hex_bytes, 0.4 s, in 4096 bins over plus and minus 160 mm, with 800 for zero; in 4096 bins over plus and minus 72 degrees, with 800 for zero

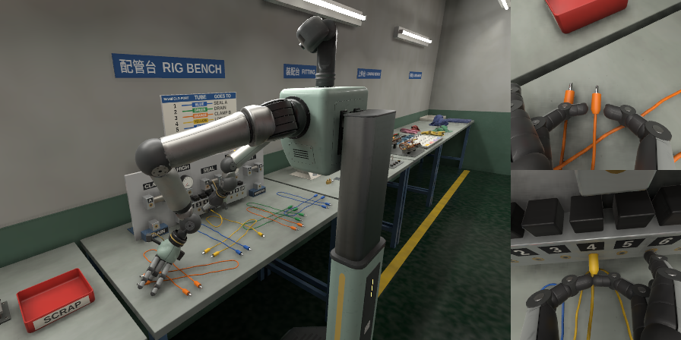R -237 589 1251, -47 76 45, 70 1 72, 0, tips 0 -13 129, 23 77 145, 0 2 129, -23 88 140. L -386 631 816, -63 74 -25, -24 12 96, 20, tips 0 20 129, 23 -103 129, 0 -18 131, -23 -103 129. Base. Camera 637, -1 29 96, 100 2 0

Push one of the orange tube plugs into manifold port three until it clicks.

800800800800800800FFF8008008008008008008008008008008008007F780080F7FD7FE810F078007C37F9800800800800852801800800800800800800
